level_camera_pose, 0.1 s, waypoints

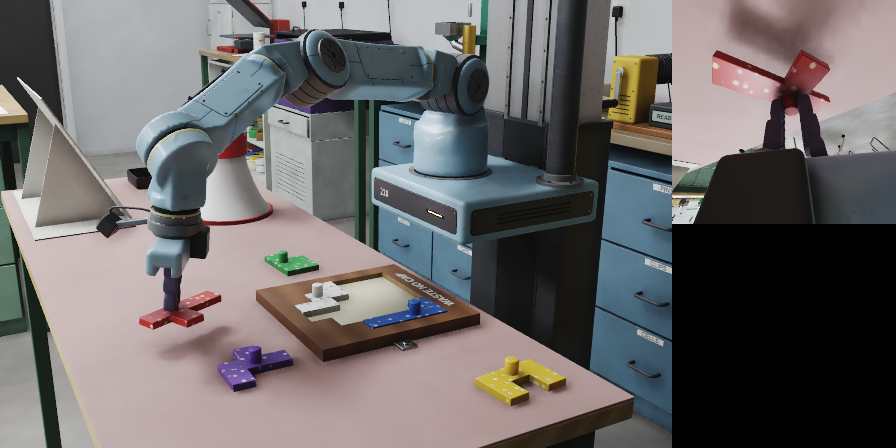R -219 383 956, -10 100 -1, 2 0 -100, 14. Base. Camera 446, 0 29 96, 100 1 0
R445596489490600499502500400014 B500500500

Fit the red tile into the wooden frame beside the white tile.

R448592490491600500495499400000
